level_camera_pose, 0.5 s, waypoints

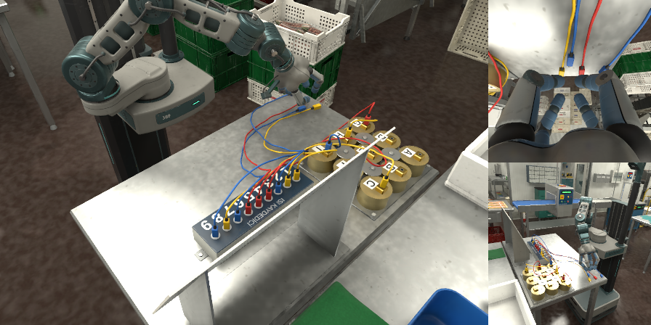R 183 646 954, 49 80 36, 3 -42 91, 31, tips 0 -25 158, 25 0 157, 0 25 157, -25 0 158. Base. Camera 717, 0 71 71, 100 1 0
R546661489549580536503458591031t500500500i500500500m500500500r500500500 B500500500

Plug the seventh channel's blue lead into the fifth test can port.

R546664489550580533507458590031t500499500r500500499
